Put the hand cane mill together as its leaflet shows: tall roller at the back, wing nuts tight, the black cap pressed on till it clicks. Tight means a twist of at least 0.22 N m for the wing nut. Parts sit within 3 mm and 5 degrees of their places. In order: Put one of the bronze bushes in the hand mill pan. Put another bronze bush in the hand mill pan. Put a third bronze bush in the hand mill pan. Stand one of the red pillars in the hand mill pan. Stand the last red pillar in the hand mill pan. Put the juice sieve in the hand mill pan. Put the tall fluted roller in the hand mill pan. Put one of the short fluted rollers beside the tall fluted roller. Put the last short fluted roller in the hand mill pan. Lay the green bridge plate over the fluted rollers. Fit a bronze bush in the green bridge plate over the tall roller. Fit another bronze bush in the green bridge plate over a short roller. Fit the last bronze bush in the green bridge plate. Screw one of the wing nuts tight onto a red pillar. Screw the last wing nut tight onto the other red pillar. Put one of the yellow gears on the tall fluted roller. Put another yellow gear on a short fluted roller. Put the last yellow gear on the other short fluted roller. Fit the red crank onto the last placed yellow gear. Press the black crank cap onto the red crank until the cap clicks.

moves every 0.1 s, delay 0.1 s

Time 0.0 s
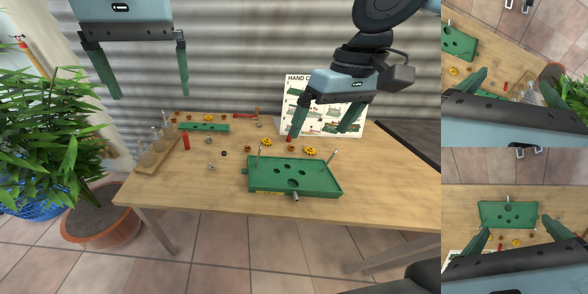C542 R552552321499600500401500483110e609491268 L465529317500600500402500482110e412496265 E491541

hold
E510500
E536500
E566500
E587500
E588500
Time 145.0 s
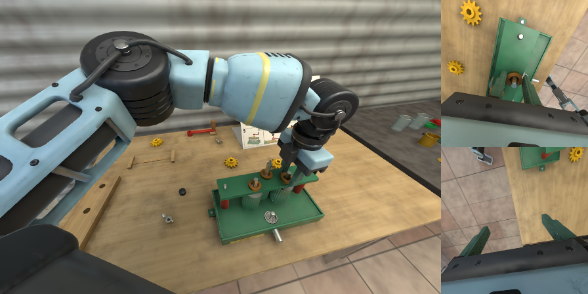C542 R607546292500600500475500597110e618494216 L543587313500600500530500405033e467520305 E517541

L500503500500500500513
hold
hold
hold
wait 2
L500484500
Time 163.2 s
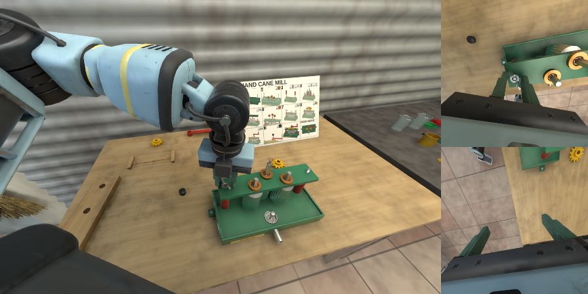C542 R607546292500600500475500597110e618494216 L500585307500600500598500481029e424514309 E517541

hold
L501500500500513500500
L501500500500526500500e500502501
L501500501500531500500
L500500500500489500500
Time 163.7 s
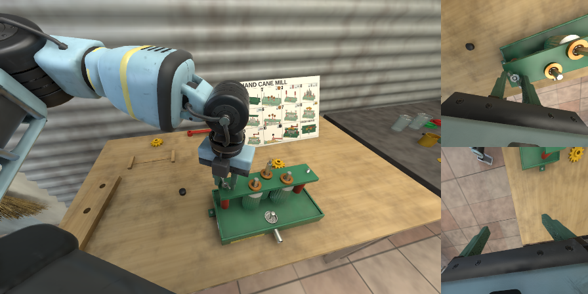C542 R607546293500600500475500597110e618494216 L500585307500600500591500458031e424515310 E517541

hold
L500500500
hold
hold
L500500501500505500500
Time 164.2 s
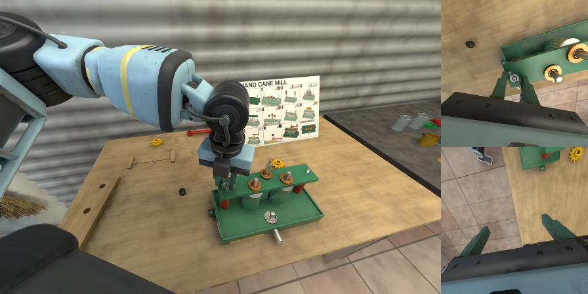C542 R607546292500600500475500597110e618494216 L500585307500600500596500472029e424514309 E517541

L500500501500508500500
hold
L500500500501502500500
hold
L500500500500500500500
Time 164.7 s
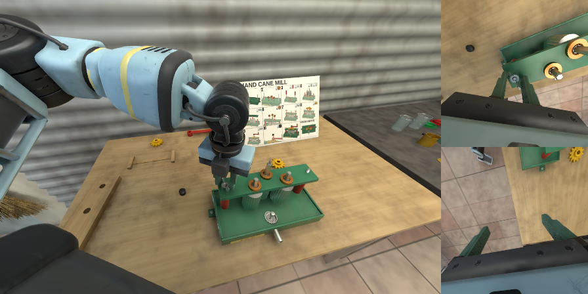C542 R607546292500600500475500597110e618494216 L500585307500600500594500465029e424515310 E517541

L500500500500502500500
L500500500500513500500
L500500500500525500500
L501500501500531500500
L500500500500491500500
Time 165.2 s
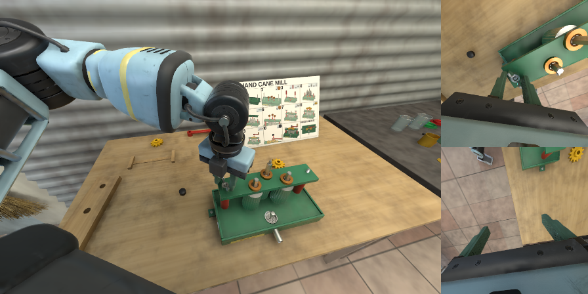C542 R607546292500600500475500597110e618494216 L500585307500600500583500444032e424517310 E517541

hold
hold
hold
hold
L501500499500504500500
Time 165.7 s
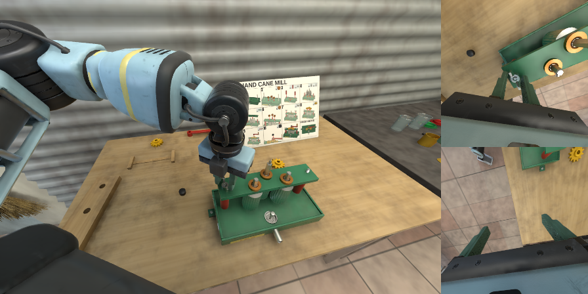C542 R607546292500600500475500597110e618494216 L500585307500600500590500456029e424516310 E517541

L501500499499507500500e501497499
L500500500499505500500
L500500500500502500500
L500500500
hold
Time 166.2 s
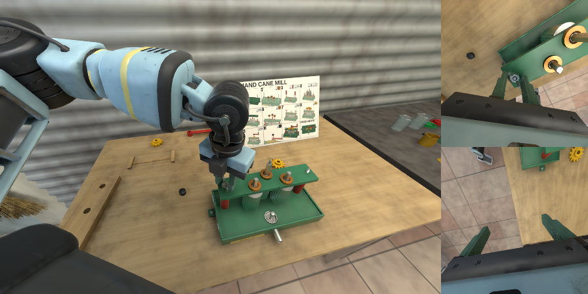C542 R607546293500600500475500597110e618494216 L500585307500600500586500449029e424516310 E517541

L500500500500502500500
L500500500500513500500
L500500501500525500500
L500500500500498500500
hold
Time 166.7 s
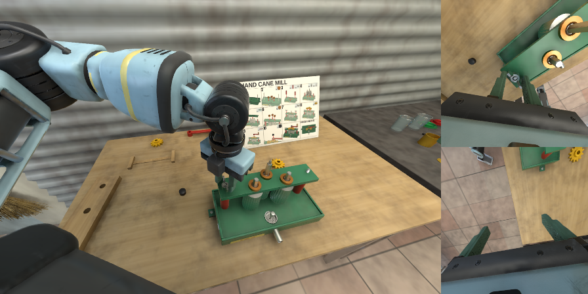C542 R607546292500600500475500597110e618494216 L500585307500600500581500441030e424517310 E517541

hold
hold
hold
L500500501500504500500
L500500501500507500500
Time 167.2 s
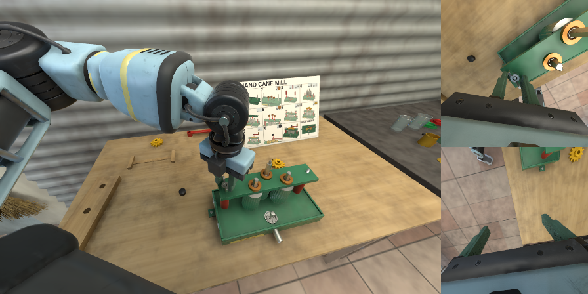C542 R607546293500600500475500597110e618494216 L500585307500600500583500444029e424517310 E517541

L500500501500506500500
hold
hold
L500500500500495500508
L500500500500490500500
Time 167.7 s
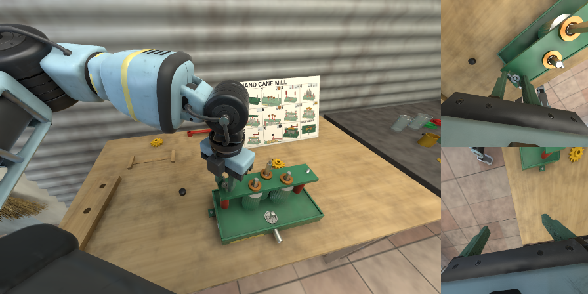C542 R607546293500600500475500597110e618494216 L500585307500600500580500440031e424517310 E517541

L500500500500493500500
hold
hold
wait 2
L500481500e499488495
L500462500
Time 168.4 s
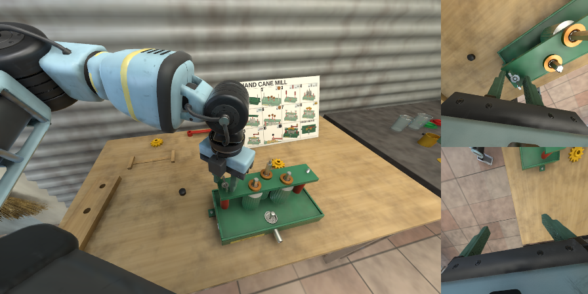C542 R607546292500600500475500597110e618494216 L500584307500600499585500447038e424515309 E517541

L501460499
L500468499
L500482500
hold
hold
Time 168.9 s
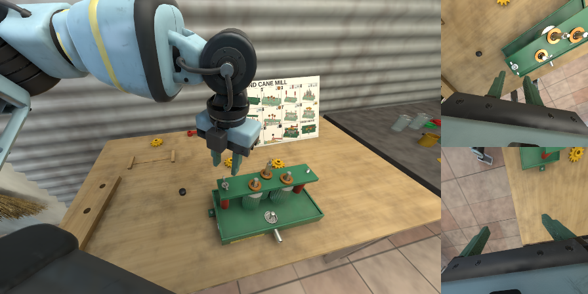C542 R607546292500600500475500597110e618494216 L500568307500600500585500447038e423509307 E517541

hold
B503499495
B511495481
B521490463
B529486451
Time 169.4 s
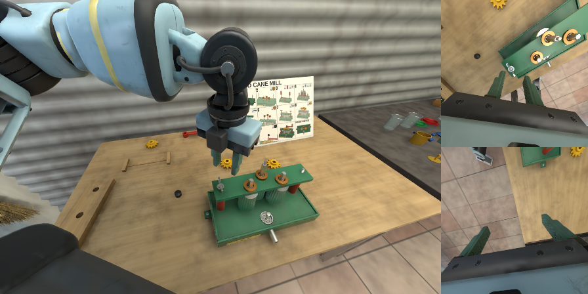C541 R607546292501600500475500597110e619494217 L500568307500600500585500447038e424509308 E517541

B530485449
B525488458
B515493474
hold
hold
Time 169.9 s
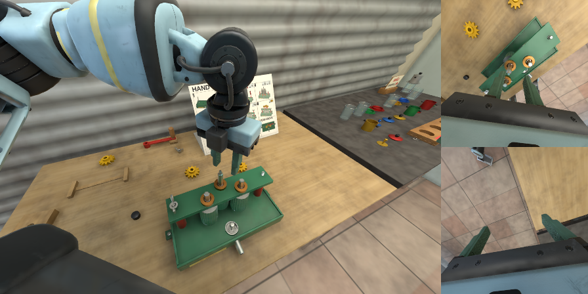C542 R607546293500600500475500597110e618494216 L500568307500600500585500447038e423509307 E517541

hold
hold
hold
hold
hold
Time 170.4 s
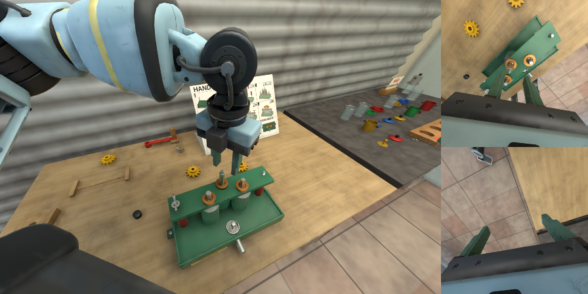C542 R607546292500600500475500597110e618494216 L500568307500600500585500447038e423509307 E517541

L489501515500498500522
L478503532500496500500
L469506544500494500500
L464508551500493500500
L463510552500493500500e474512498
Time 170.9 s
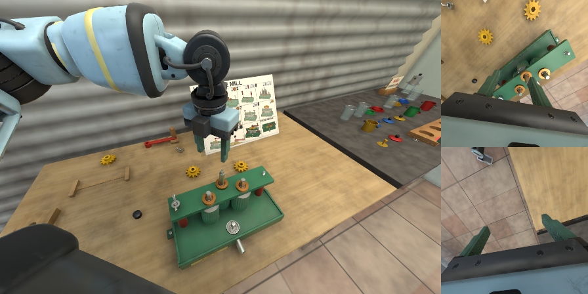C542 R607546292500600500475500597110e618494216 L488570324500600499589500454060e412515307 E517541

L462511553501493500500
L464511552501493500500
L463513553500492500500
L463512553500492500500
L463512552501493500500
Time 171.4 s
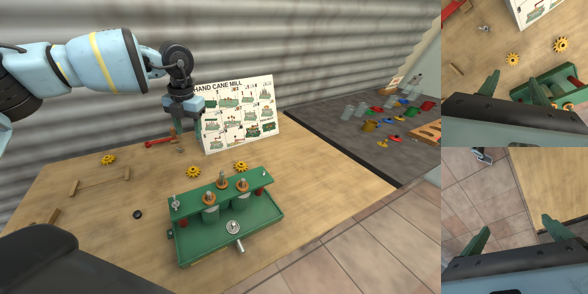C542 R607546293500600500475500597110e618494216 L466577353501600499595499468060e404522307 E517541

L464512552501493500500
L466512550501493500500
L476514537501495501500
L486515522
L495510510501499500500
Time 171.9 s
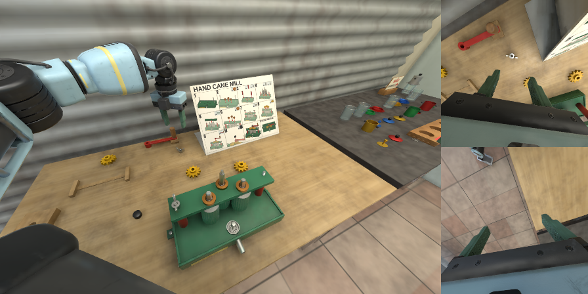C542 R607546292500600500475500597110e618494216 L450584374500600499597500477060e408529310 E517541

L499503504
hold
hold
hold
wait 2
L500509500e501500501
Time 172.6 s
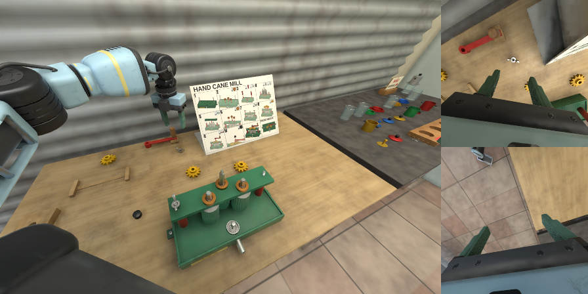C542 R607546293500600500475500597110e618494216 L450586376500600500598500478060e408530310 E517541

L499519500
L499525500
L499528501
L500528501
L499528501
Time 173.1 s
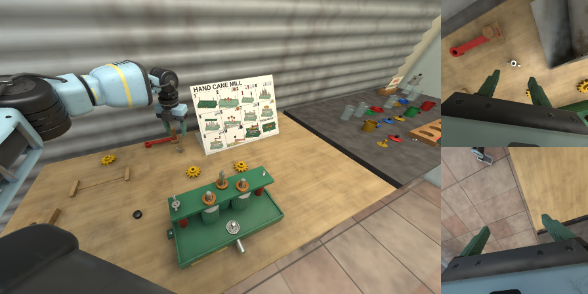C542 R607546293500600500475500597110e618494216 L449599376500600500597500478060e408535311 E517541

L499528501
L499528501500499500500
L500528501
L500528501
L500523500
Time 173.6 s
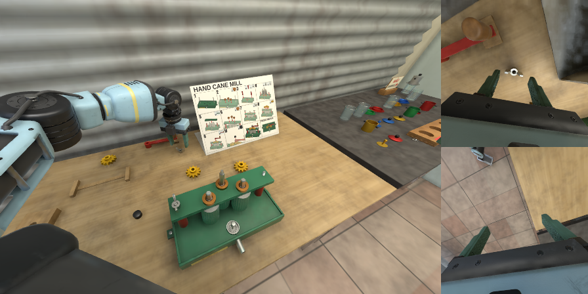C542 R607546293500600500475500597110e618494216 L449616376500600500598500479060e409542312 E517541

L500517500
L500509500
L500503500
hold
L500500500500500500460
L500500500500500500460
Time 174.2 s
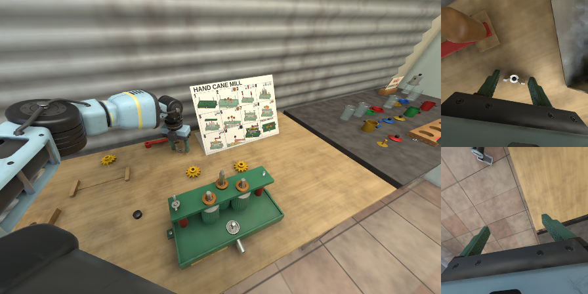C542 R607546293500600500475500597110e618494216 L449619376500600500598500479060e409545313 E517541

L500500500500500500460
L500500500500500500490
L500500500500500500490
L500500500500500500490
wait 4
L500483500
L500464500
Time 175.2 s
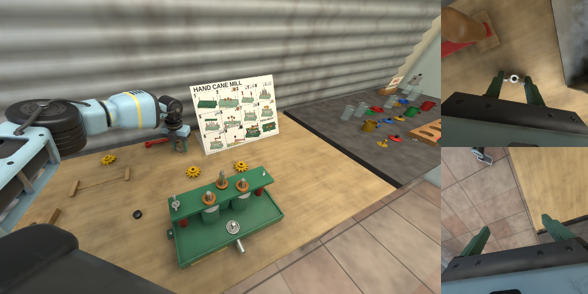C542 R607546293500600500475500597110e618494216 L449619376500600500598500478043e409544312 E517541

L500449500e497472497
L500443499e499471496
L502439498
L506444494
L521459482499499500500
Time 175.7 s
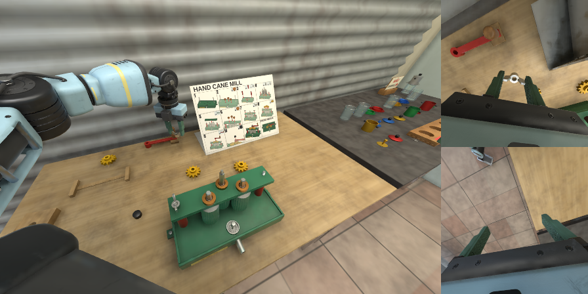C542 R607546292500600500475500597110e618494216 L450586375500600500598500479043e408529310 E517541

L536476470500498500500
L544489464500497501500
L547496462500497500500e511488500
L548499461499497500500
L547499461499496500500
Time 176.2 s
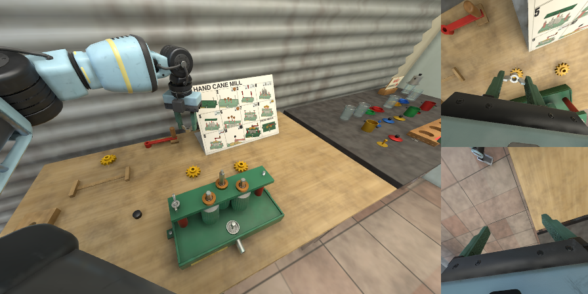C542 R607546292500600500475500597110e618494216 L474579356499600500599501484043e412522310 E517541

L547498462500496499500
L547498461500497499500
L547498461499497500500
L548499461499497500500e534490500
L547499461500497500500e536489498
